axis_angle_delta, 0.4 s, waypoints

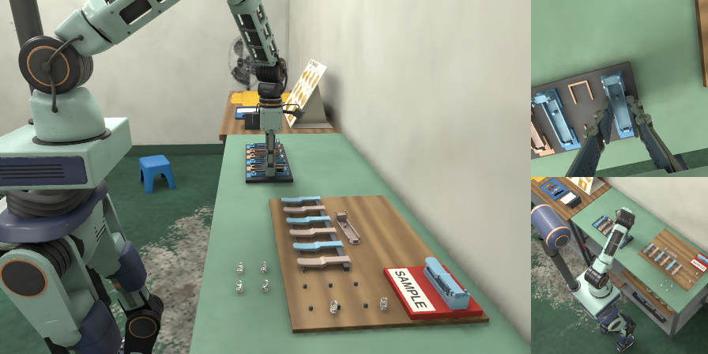R 463 259 41, -1 1 -100, 0 -100 -1, 25. Base. Camera 394 -793 435, 5 93 -38, 100 -5 0

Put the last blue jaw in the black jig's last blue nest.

position: 0.0 0.0 -0.1; gripper: 4.0
base: 0.0 0.0 0.0
